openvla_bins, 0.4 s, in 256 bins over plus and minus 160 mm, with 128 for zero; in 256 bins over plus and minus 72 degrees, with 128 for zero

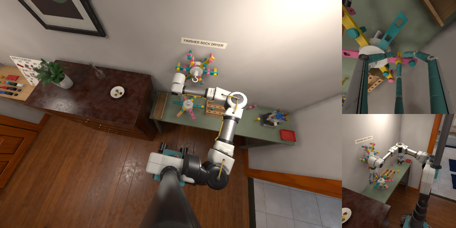R 107 -155 1039, 19 25 95, 1 -97 25, 32, tips 0 -22 200, 19 11 199, -19 11 199. Base. Camera 1853, 0 -36 -93

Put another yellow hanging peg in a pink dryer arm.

128 130 133 128 128 128 47 128 128 128 128 128 128 128 128 128 128 128 128
